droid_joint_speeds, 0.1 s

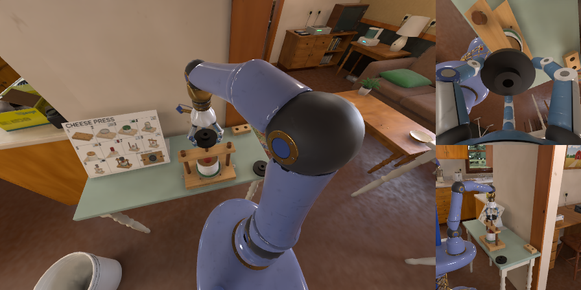R joints 0 4 21 103 -2 73 79, 421 125 282, 1 -1 -100, 54 -84 2, 88, tips 0 -53 147, 44 26 147, -45 27 146. Torso joints 457. Base. Camera 16 139 716, 63 -10 -77, -16 -99 0

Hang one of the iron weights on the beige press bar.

[0.01, 0.00, -0.01, 0.10, 0.04, -0.12, -0.07, 0.48, 0.000, 0.000, 0.000, 0.000, 0.000, 0.000, 0.000, 0.000, 0.000, 0.000, 0.000, 0.000, 0.00]
